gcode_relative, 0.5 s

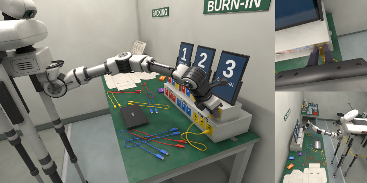R 893 -352 138, 53 0 -85, 1 -100 1, 17. Base. Camera 456 -784 546, 22 87 -45, 95 -29 -10

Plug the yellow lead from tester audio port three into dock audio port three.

G91 G1 X-9.9 Y-0.1 Z-0.6 A0.0 B0.0 C0.0 S0.0
